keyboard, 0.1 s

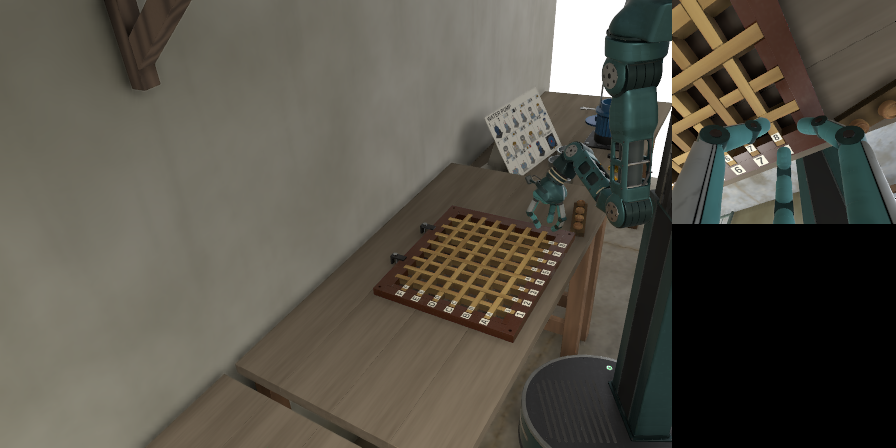R 554 995 1494, 0 100 0, 100 0 -5, 38, tips 0 -28 152, 24 14 152, -23 13 153. Base. Camera 1072, -6 52 85, 99 12 0

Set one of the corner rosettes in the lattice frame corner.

> d23 w8 e5
